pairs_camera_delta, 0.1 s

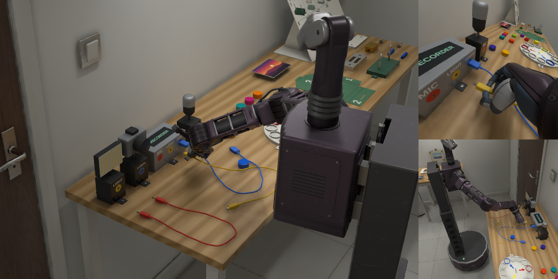R -60 56 1981, -43 65 63, 49 -41 77, 0, tips 16 28 91, 15 49 92, 5 29 63, -9 36 47, -17 32 45. Base. Camera 1128, 2 -85 -52

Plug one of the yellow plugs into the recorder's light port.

position x=-2 y=+2 z=+5 rotation rx=+0.4 ry=+1.0 rz=+0.8 grip=+1 thumb thumb_x=+4 thumb_y=+28 thumb_z=-22 index index_x=+7 index_y=-27 index_z=-26 ring ring_x=+0 ring_y=-1 ring_z=+0 little little_x=+1 little_y=+0 little_z=+0 | base forward=+0 left=+0 turn_left=+0.0
